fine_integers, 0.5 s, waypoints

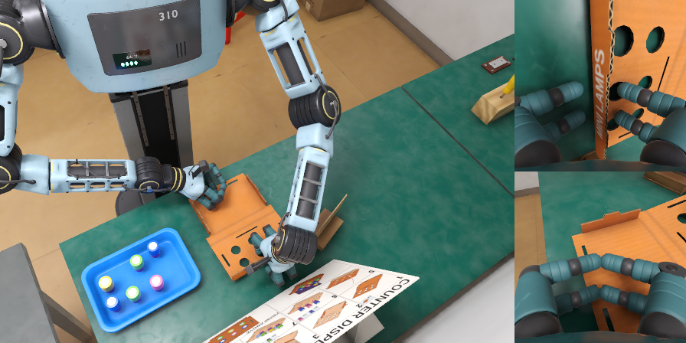R 236 113 15, 13 84 -53, 99 -16 -1, 0, tips 19 -6 108, 19 8 108, -19 6 104, -19 -8 104. L 453 150 4, -27 -5 -96, -95 -17 27, 32, tips 18 24 109, 19 -24 109, -19 -25 110, -19 24 109. Base. Camera 749 -89 974, -47 27 -84, 37 92 9
23596,11273,1532,-17587,-14938,-9646,0,1857,-565,10847,1857,754,10838,-1857,626,10357,-1857,-769,10370,45324,14999,374,22337,-18728,-2554,3219,1829,2410,10922,1857,-2429,10935,-1857,-2461,10951,-1857,2401,10904,0,0,0

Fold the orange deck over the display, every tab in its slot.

23676,11009,541,-17563,-14939,-9681,0,1857,-397,10782,1857,646,10735,-1857,718,10780,-1857,-817,10773,43135,14754,1727,22772,-19103,-1911,3197,1829,2395,10915,1857,-2401,10923,-1857,-2477,10932,-1857,2374,10904,3,6,-1
